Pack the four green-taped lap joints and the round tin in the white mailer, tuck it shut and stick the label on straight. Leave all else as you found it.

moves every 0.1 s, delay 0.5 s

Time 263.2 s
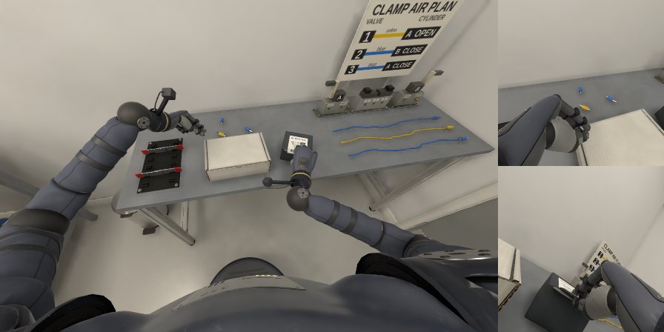C555 R552625354519564574516423562000t515539624i523552626m506554625r490540560l479540555e611613265 L461607363562578504519490402000t515458624i524449625m506450625r490458560l478460555e393592273

R487470493501498500500e494501511
R480475496502496500500
R471483499503494499500
R463489503503492499500
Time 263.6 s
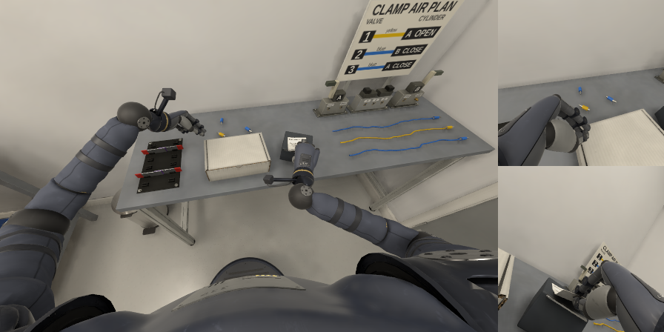C555 R552619353519564574516423562000t515540624i523550626m506554625r490541560l479540554e612612266 L461607363562578504519490402000t515458624i524449625m506450625r490458560l478460555e393592273

R456494506504490500500e476509516
R451498508504489500500e474507517
R448500509505488500500e473507516
R448499510505488500500e473506516
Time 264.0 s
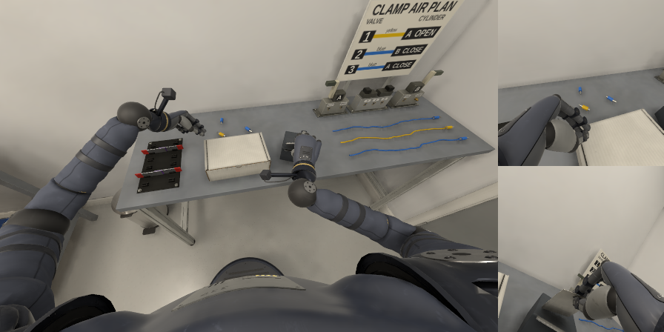C555 R547606351517563576514423562000t515540624i523550626m507554625r490542559l479540553e609613270 L461607363562578504519490402000t515458624i524449625m506450625r490458560l478460555e393592273

R449500509504488500500t500504499i501502500m499497499e474504516
R450499509504488500500e474502516
R454500508504489501500e477501514
R461500507504490501500
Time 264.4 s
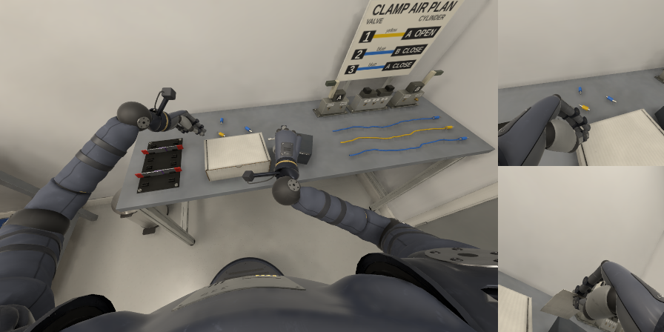C555 R528603353507559580505419559000t515540624i523550626m507554625r490542559l479540553e599617276 L461607364562578504519490402000t515458624i524449625m506450625r490458560l478460555e393592273

R473500505503493500500
R484500503502496500500
R492500501
R498500501500499500500
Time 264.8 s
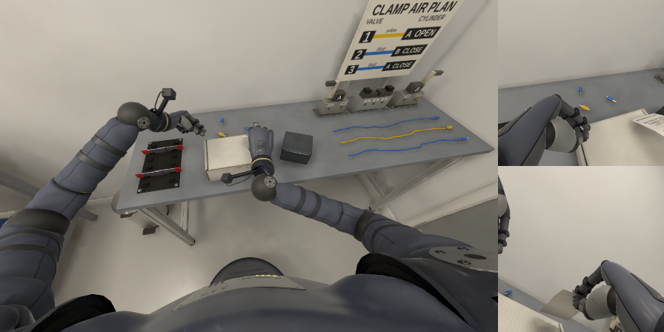C555 R506603357493554584495416554000t515540624i523550626m506553625r490542559l479540553e587619283 L461607363562578504519490402000t515458624i524449625m506450625r490458560l478460555e393592273

hold
R501500500
L500500500
R500504498500501500500
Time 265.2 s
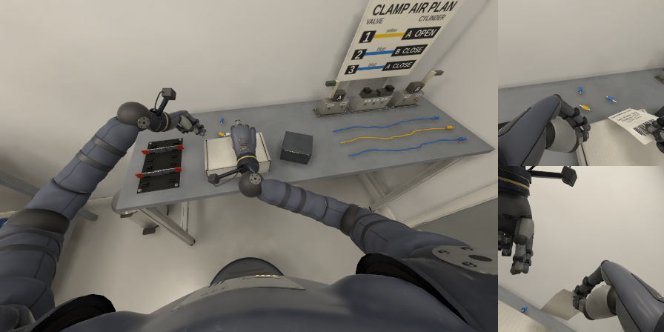C555 R493602359484550585490413549000t514539624i523550626m506553625r490542559l479540553e580619287 L461607363562578504519490402000t515458624i524449625m506450625r490458560l478460555e393592273

R500509496500502499500
R500516493500503498500
R501520490500503498500 L502501500
R501521487500502499500e501506490 L510503502
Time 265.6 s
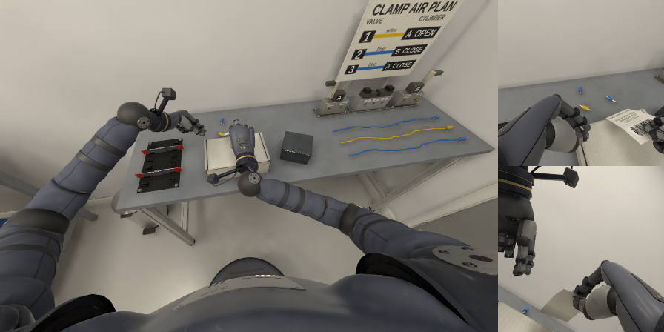C555 R492602359484550585490413549000t514539624i523550626m506553625r490542559l479540553e579619287 L461607363562578504519490402000t515458624i524449625m506450625r490458560l478460555e393592273

R502521486e503505490 L519506503
R503522487500501500500e504505489 L529509506
R503522489 L536512507
R502520491 L539513508
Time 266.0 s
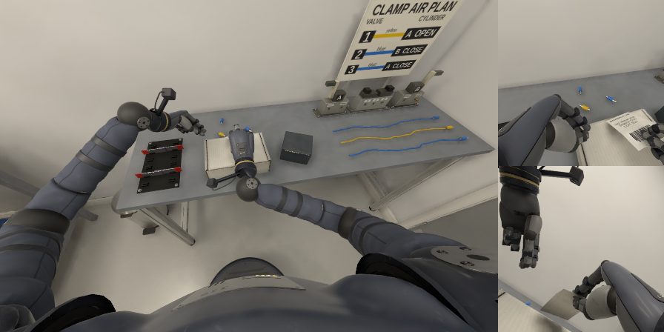C555 R492607357487550586490414549000t514539624i523550626m506553625r490542559l479540553e579620285 L461607364562578504519490402000t515458624i524449625m506450625r490458560l478460555e393592273

R502518494 L539513507
R501510497 L535514506
R500504499 L529516505
L520518502
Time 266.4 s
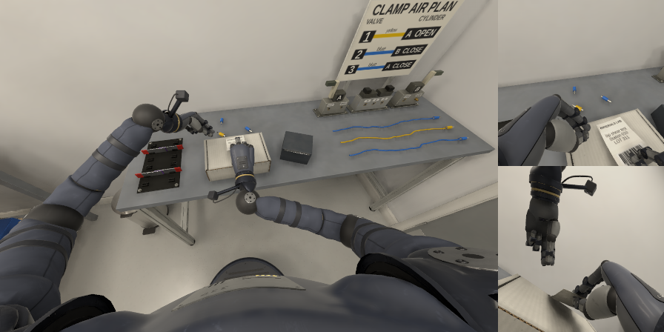C555 R493616352489550586490414549000t514539624i523550626m506553625r490542559l479540553e580623280 L470610366562578504519490402000t515458624i524449625m506450625r490458560l478460555e397594276

L512519501
L505517501
L502514501
L500512499499500500500
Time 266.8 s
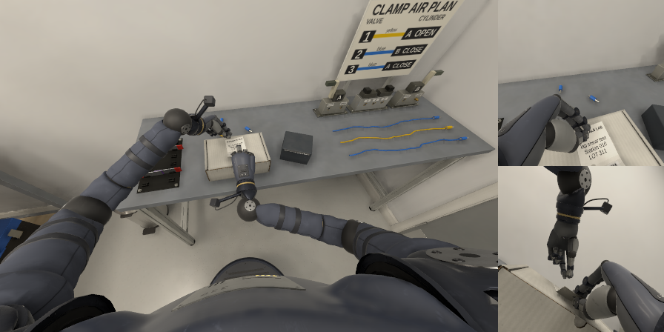C555 R494622350489550586491413549000t514539624i523550626m506553625r490542559l479540553e581624277 L485616369562578504519490402000t515458624i524449625m506450625r490458560l478460555e408598283

Rt501506498i500501499m500499499
Ri500501499 Lt500496499
Ri500501499
Ri500501499
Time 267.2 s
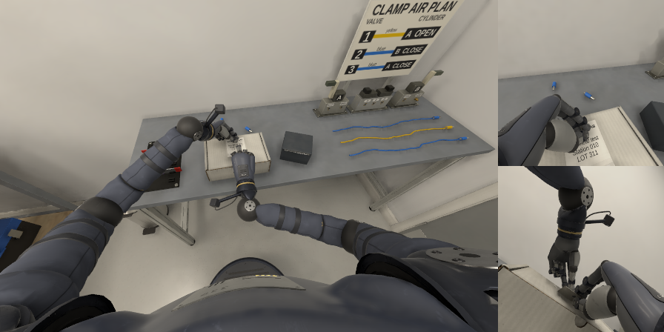C555 R494622350489550586491414549000t514539624i523551626m506552625r490542559l479540553e581624277 L490622370562578504519490402000t515458624i524449625m506452624r490458560l478460555e413601283

Ri500501499
hold
Lt501497499
Rt500504499
Rt500501500
R499499500t500499500m500501500 Lm500498502
R500498501t500498500i500503501m500503500 L499506498
R500497502t501498499i500505501m500504500 L499503496
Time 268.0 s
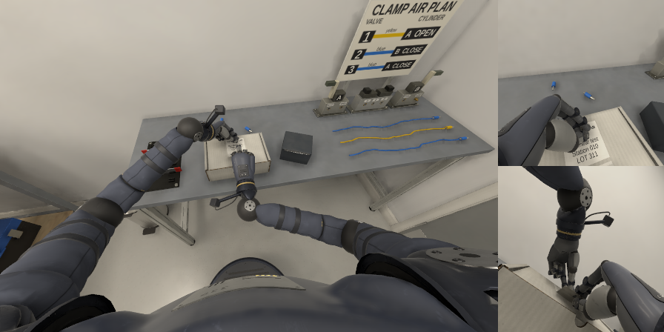C555 R494622350489550586491414549000t514539624i523551626m506552624r490542559l479540553e581624277 L490623370563578504519490402000t515459624i524449625m506453623r490458560l478460555e414602283

R500497502t501497499i500507501m500505500 L498500489e492499495
R499497501t501493499i500513501m500507501r500499503l500500502 L497498481
Rt501493500i501512500r500498503 L496500477
Rt501495500i502510500r500498504 L495504480
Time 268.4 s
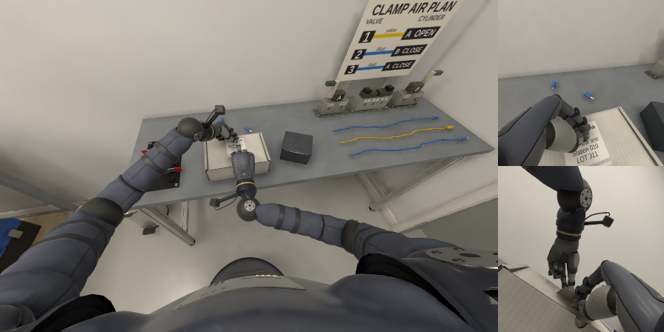C555 R494622350489550586490414549000t514536625i523549625m506552624r490542559l479540553e580624277 L490623370563578504519490402000t516459624i524449625m506452623r490458560l478460555e414602283

R500500500i501502499m501502501r500499503l500500502 L497508488
Rt501499500 L498511496m500501500
Rr500500502l500500502 L499511499m500501500
L499511499
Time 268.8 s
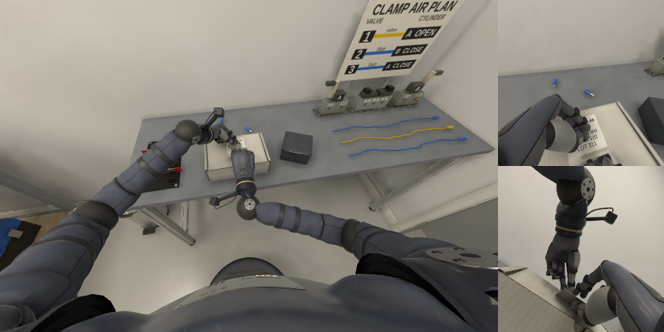C555 R493621350489550586490414549013t514531624i522558627m506560624r490541561l478540555e580624277 L490622364562578504519489402000t516458624i524449625m506450625r490458560l478460555e411602281

R500500499r500501502l501500502 L499511499t500497499
R501500497t501500501 L499511500
R501499496 L499511501
R500499495t500501500l500499501 L498511501
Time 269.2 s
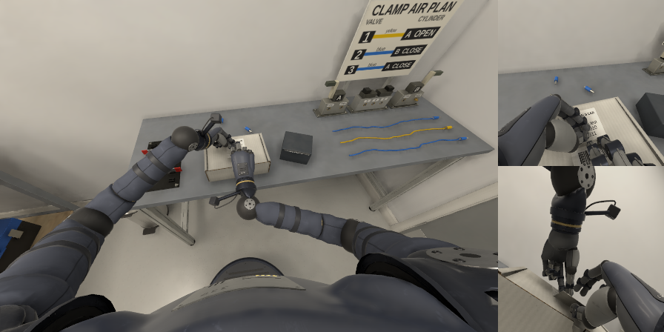C555 R493621350489550586490413549019t515528624i523562626m507562625r490540564l478540557e580624278 L489623361563578505519491402000t516458624i524449625m506452624r490458560l478460555e408604278

R500499495t499501500
R500498496 L498510500m500496503
R500498497 Lt500496498
R500498496t498502499
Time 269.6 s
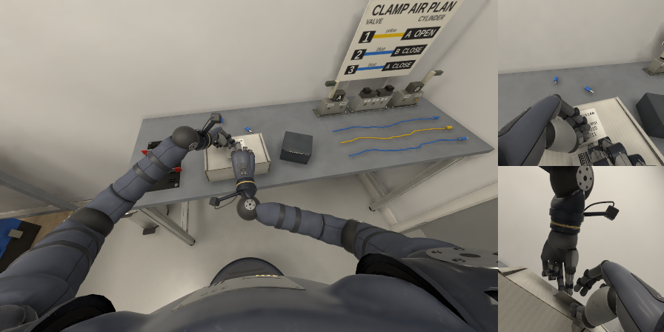C555 R494621350489550586491414549019t516529625i523562626m507562625r490540566l479540559e580624277 L489623361563578504519490402000t516459624i524449625m506453623r490458560l478460555e409604278

R501498494
R501497492t498503499
R502497493 Lt500496499
R501499496t500501500
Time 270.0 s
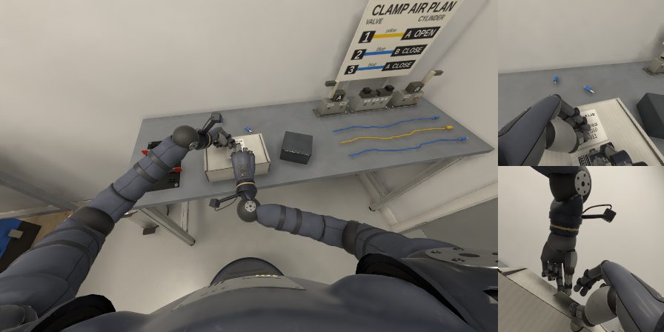C555 R494621349489550586491414549019t516528625i523562626m507562625r490540566l478539560e581624277 L489623362563578504519490402000t516459624i524449625m505456621r490458560l478460555e409603278

hold
R499501500
hold
hold
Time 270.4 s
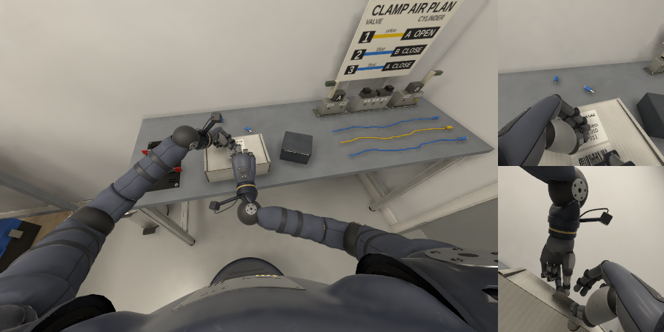C555 R494620346489550586491413549017t514530624i523562626m507562625r490540566l478539560e581625276 L489623362563578504519490402000t516459624i524449625m505456621r490458560l479460555e409603279

hold
Lt501497499
hold
R499501503
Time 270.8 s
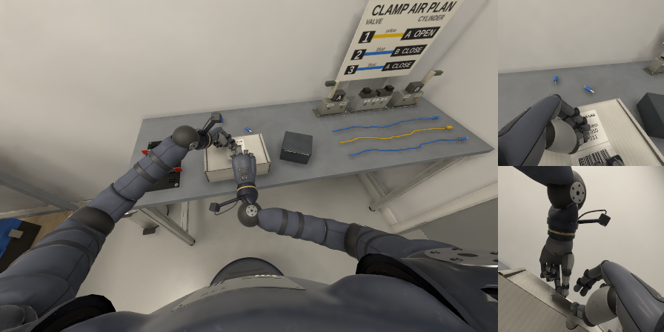C555 R495620345489550586491413549016t514531624i523562626m507562625r490540566l478539560e582625275 L489623362563578504519490402000t516459624i524449625m505456621r490458560l479460555e409604279

hold
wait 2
R508498494e510498499 L501505497
R518495488t501496500i500504500m500504500 L504501493
R530492490t500490500i500510500m500510500 L509496487
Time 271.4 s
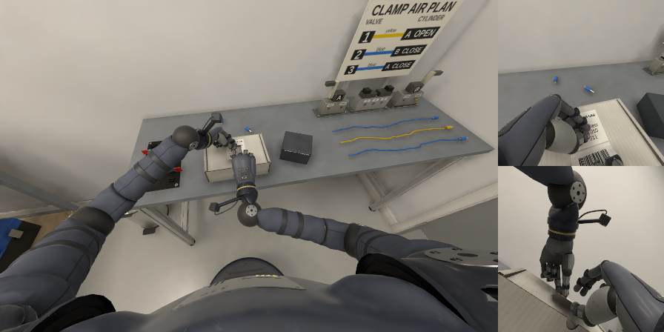C555 R494620345489550586490413549016t514531624i523562626m507562625r490540566l478539560e581625275 L489623362563578504519490402000t517460624i524449625m505456621r490458560l479460555e409604279

R539488498t500491500 L512492482
R543485507e541480500 L510492480t500497499
R544484515e541475503 L506496481
R543483520e540472503 L503503484
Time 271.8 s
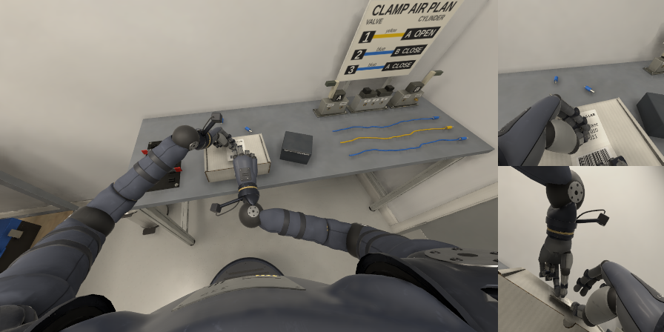C555 R497619343489550586490414549017t515531624i523562626m507562625r490540566l478539560e583624275 L489623361562578504519490402000t517459624i524449625m505454622r490458560l479460555e409603278

R542484520e538471501 L502508487
R537486517e532473499 L501511492500501500500
R531488513e526477498 L501512498m501500500
R522492509e518483498 L500511500
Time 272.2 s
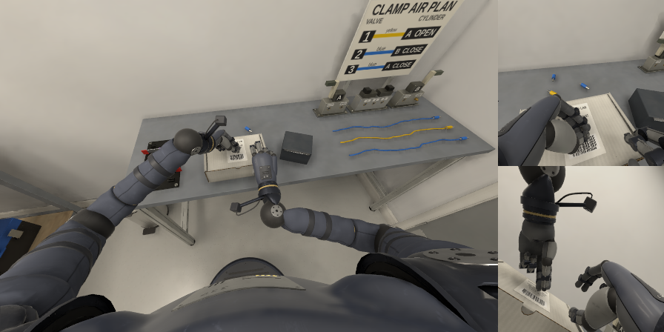C555 R513613344489550586490414549035t515522624i523572626m507572625r490540566l478539560e597619273 L493620354562578504519489402000t516459624i524449625m505452624r490458560l479460555e409605277

R513496506
R506498504
Lm500498502
hold
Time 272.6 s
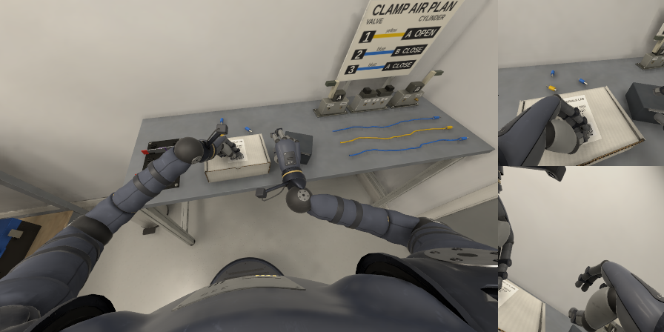C555 R530607352489550586490414549036t515521624i523572626m507572625r490540566l478539560e614607273 L494623349562578504519490402000t516459624i524449625m506452624r490458560l479460555e408607274

hold
L499502499
L497494498
L486484497t500502500i500497501m500494502r500501502l500500501
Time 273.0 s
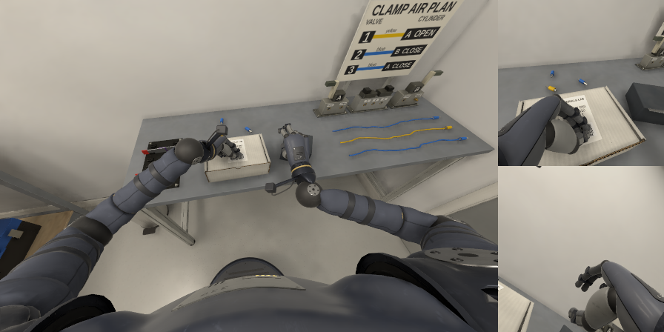C555 R535605354489550586491414549036t515521624i523572626m507572625r490540566l478539560e619602273 L494624350563578504518490402000t517459624i524449625m506454622r490458560l479460555e408607274

L473476495t500512500i500488501m500486501r500502503l500500502
L460477492t500518500i500484500m500484501r500501505l500500503e467481487
L451480491i500486500m500484501e461478479
L446482491i500491500r500500502l500500502e460476473
L447483490t499503501m500495500r500500501e463476471
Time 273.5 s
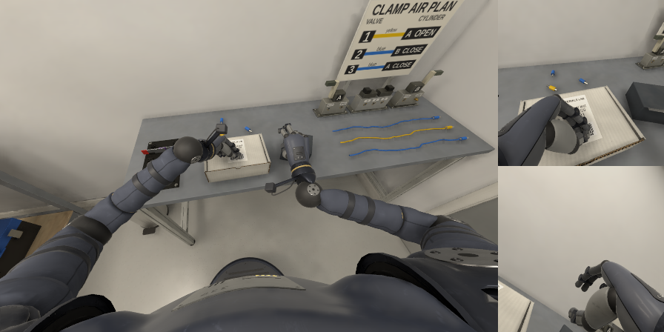C555 R535605354489550586490414549036t515521624i523572626m507572625r490540566l478539560e619602272 L493622349562578503518489402000t516459624i524449625m506452624r490458560l478460555e408606274

L452484491e468477472
L459487492l501501501e475479476
L472491495t499499500e483484482
L483495497
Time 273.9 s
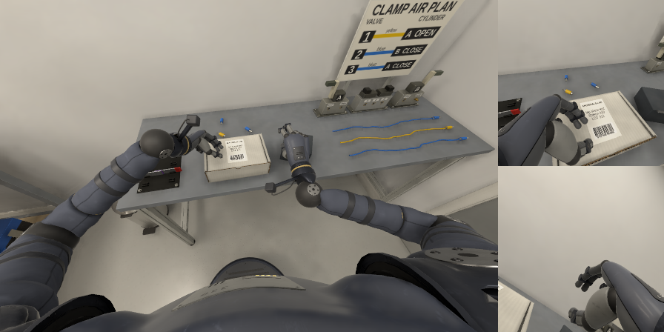C555 R535605354489550586490414549036t515521624i523572626m507572625r490540566l478539560e619602273 L475613346562578504519490402028t516476624i524433626m506433625r490460565l478460558e395599268

L492497499
hold
hold
hold
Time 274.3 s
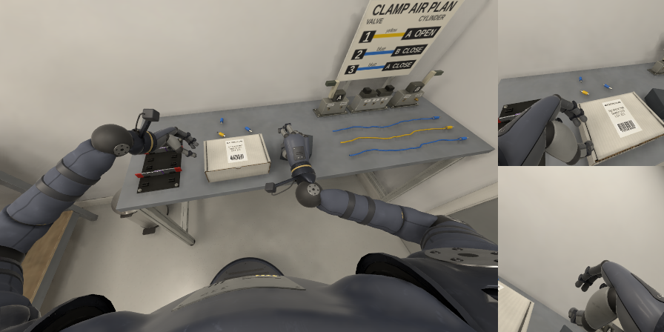C555 R535605354489550586490414549036t515521624i523572626m507572625r490540566l478539560e619602273 L456606342562578503519489402033t516478625i524430626m506430625r490460566l479461559e382590257

hold
hold
hold
hold
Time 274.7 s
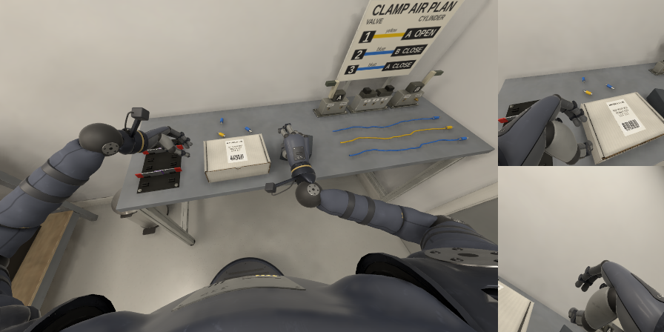C555 R535605354489550586490414549036t515521624i523572626m507572625r490540566l478539560e619602273 L453605341562578503518489402032t515477624i524430626m506430625r490460566l479461560e379587253

hold
hold
hold
hold
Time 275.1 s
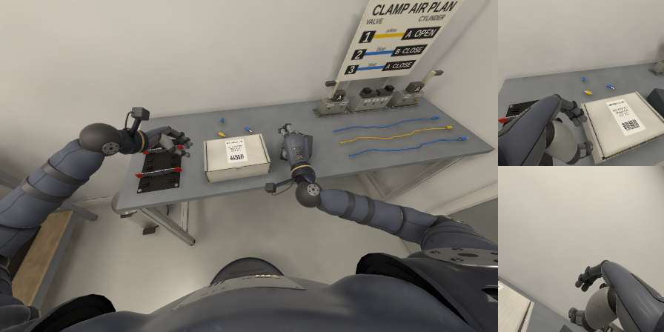C555 R535605354489550586490414549036t515521624i523572626m507572625r490540566l478539560e619602273 L453605341562578503518489402032t515477624i524430626m506430625r490460566l479461560e379587254

hold
hold
hold
hold
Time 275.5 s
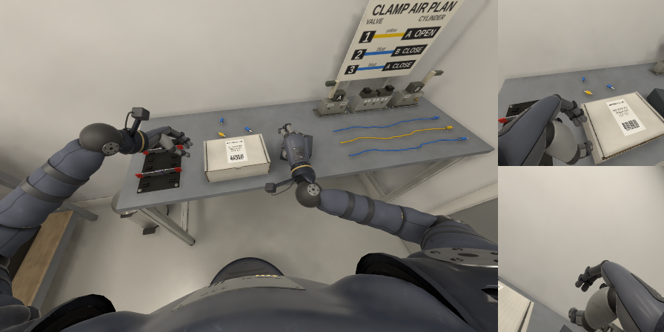C555 R535605354489550586490414549036t515521624i523572626m507572625r490540566l478539560e619602273 L453605341562578503518489402032t515477624i524430626m506430625r490460566l479461560e379587254

done
